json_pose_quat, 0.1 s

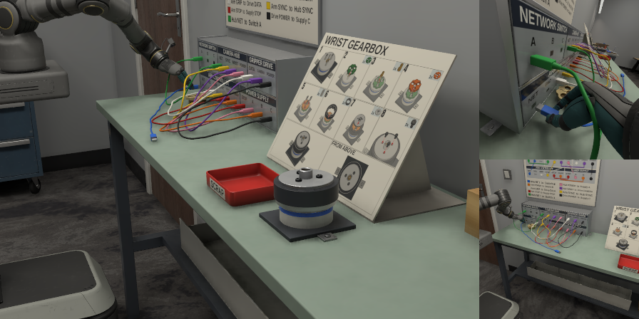R 558 -65 840, 59 -3 -81, 2 -100 5, 4, tips 16 27 105, 13 49 105, 5 38 52. Base. Camera -54 -2040 1224, 35 89 -30, 93 -37 -4
{"arm": {"position": [0.558, -0.065, 0.840], "rotation": [0.022, 0.951, 0.018, 0.309], "gripper": 0.004, "thumb": [0.016, 0.027, 0.105], "index": [0.013, 0.049, 0.105], "middle": [0.005, 0.038, 0.052]}, "base": [0.000, 0.000, 0.000]}

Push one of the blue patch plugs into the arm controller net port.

{"arm": {"position": [0.566, -0.065, 0.839], "rotation": [0.023, 0.950, 0.018, 0.312], "gripper": 0.000, "thumb": [0.015, 0.039, 0.101], "index": [0.015, 0.036, 0.101]}}
